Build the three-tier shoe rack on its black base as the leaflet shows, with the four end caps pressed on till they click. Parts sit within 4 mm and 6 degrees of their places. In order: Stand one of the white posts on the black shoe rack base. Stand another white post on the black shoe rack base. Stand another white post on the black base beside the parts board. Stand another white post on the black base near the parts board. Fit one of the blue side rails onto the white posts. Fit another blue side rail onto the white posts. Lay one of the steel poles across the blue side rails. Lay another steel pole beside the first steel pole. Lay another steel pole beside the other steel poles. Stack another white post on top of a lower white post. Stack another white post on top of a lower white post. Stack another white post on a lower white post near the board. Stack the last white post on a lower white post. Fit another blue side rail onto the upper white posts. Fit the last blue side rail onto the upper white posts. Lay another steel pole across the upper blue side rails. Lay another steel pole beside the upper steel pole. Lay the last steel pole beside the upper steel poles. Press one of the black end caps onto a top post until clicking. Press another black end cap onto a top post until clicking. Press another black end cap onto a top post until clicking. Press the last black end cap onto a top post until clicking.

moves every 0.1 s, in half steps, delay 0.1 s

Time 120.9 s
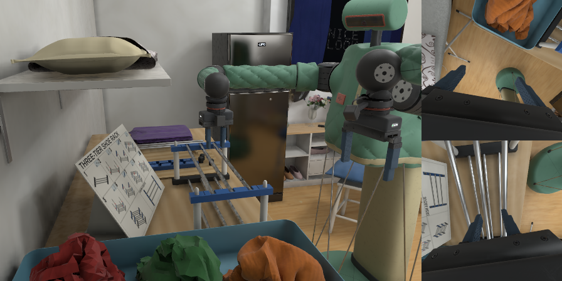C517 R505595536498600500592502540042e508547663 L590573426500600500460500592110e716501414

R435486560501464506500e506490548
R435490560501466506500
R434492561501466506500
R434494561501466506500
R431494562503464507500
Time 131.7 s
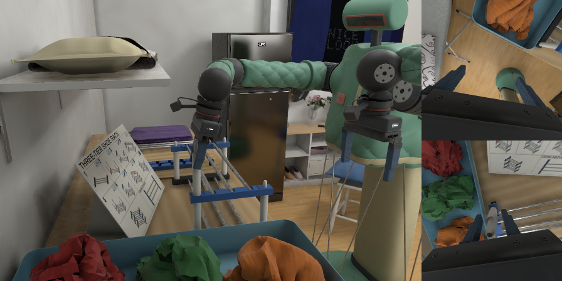C517 R493583462475597495477499597042e523534591 L590573426500600500460500592110e715501414

hold
R503486502
R501474503
R492464502
R480460501
R463464504
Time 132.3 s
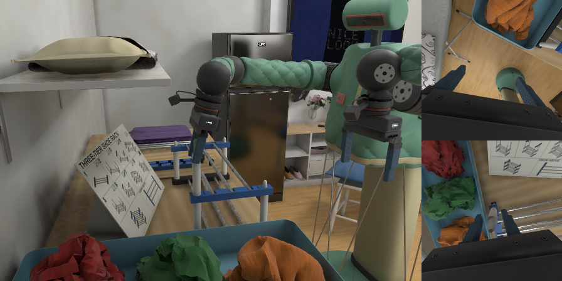C517 R490577461475597495477499597042e524531590 L590573426500600500460500592110e715501414

R455472513
R457482531497498501500
R463492554496496502500
R469504581497492505500
R476512595497490505500
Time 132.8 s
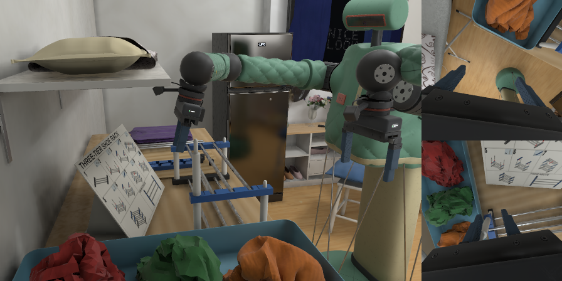C517 R479574472474596492474500596042e519530601 L590573426500600500460500592110e715501414

R476518602497490505500
R473522600497488505500
R467524601497488505500e473530593
R467522601497488505500e477532593
R467522601495490507500
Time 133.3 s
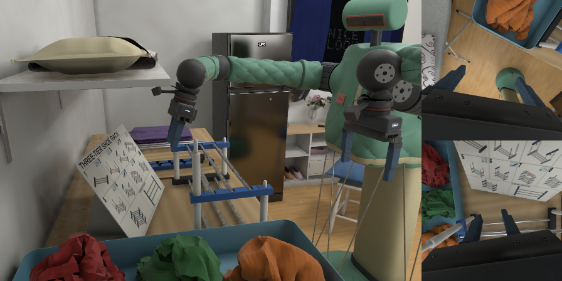C517 R472580496470595487464502593042e511533625 L590573426500600500460500592110e716501414

R465522600495490507500
R465520597498488506500
R461518599498488506500
R462518595495490507500
R458520597495490507500
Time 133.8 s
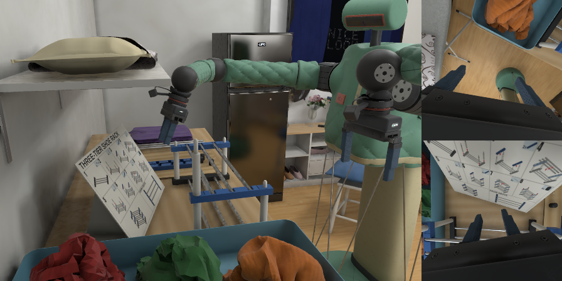C517 R462586522466592480455502589042e508539654 L590573426500600500460500592110e716501414

R455518598497490508500
R453516596497490508500
R452516595497490508500
R449516596498490506500
R448514590498492506500
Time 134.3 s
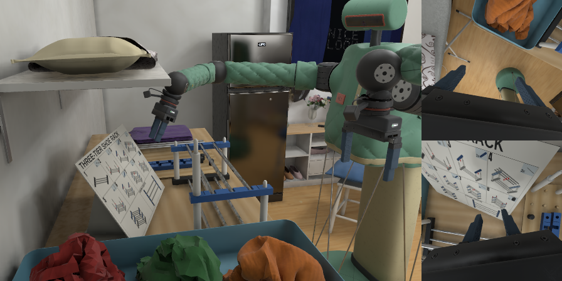C517 R449592550462589474445501584042e512545684 L590573426500600500460500592110e716502414

R444514592498494506500
R441514590499496502500
R435516584
R427520574
R422522565
